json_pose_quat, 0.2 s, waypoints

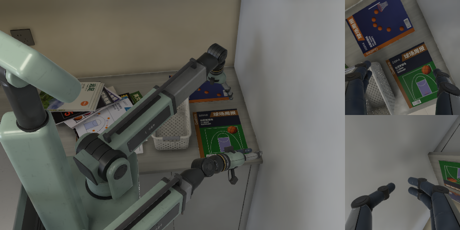R 563 241 191, 81 44 -38, -58 52 -63, 26, tips 0 -24 144, 12 19 145, -12 19 145. L 482 604 165, 4 21 -98, 87 -49 -7, 126, tips 0 75 145, 12 -74 147, -12 -74 147. Camera 222 -626 1341, 5 69 -73, 100 -9 -2
{"right": {"position": [0.563, 0.241, 0.191], "rotation": [0.552, -0.487, 0.673, -0.071], "gripper": 0.026, "thumb": [0.000, -0.024, 0.144], "index": [0.012, 0.019, 0.145], "middle": [-0.012, 0.019, 0.145]}, "left": {"position": [0.482, 0.604, 0.165], "rotation": [0.082, -0.859, -0.500, -0.069], "gripper": 0.126, "thumb": [0.000, 0.075, 0.145], "index": [0.012, -0.074, 0.147], "middle": [-0.012, -0.074, 0.147]}}

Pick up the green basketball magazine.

{"right": {"position": [0.532, 0.295, 0.134], "rotation": [0.641, -0.627, 0.442, -0.029], "gripper": 0.032, "thumb": [0.000, -0.025, 0.146], "index": [0.012, 0.024, 0.147], "middle": [-0.012, 0.024, 0.147]}, "left": {"position": [0.499, 0.648, 0.132], "rotation": [0.106, -0.758, -0.637, -0.091]}}
